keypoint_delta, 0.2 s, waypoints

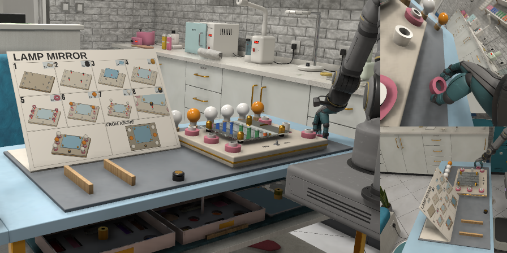R 423 369 1439, 0 100 0, -9 0 100, 48, tips 13 10 105, 20 70 105, 5 71 105. Base. Camera 1234, 1 24 97, 100 -4 0

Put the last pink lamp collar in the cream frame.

R500502500501500494499500506t500496500i500502500m500501500 B500500500
